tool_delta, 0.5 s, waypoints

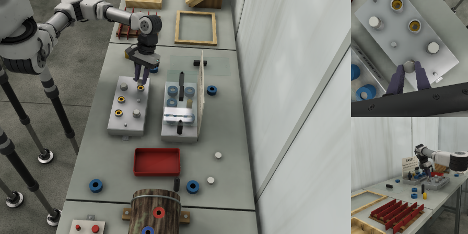R -105 877 880, -18 93 -31, -87 -1 49, 23. Base. Camera 968, 3 78 62, 100 -4 0

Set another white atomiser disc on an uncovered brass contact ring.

R491499518500500500496 B500500500
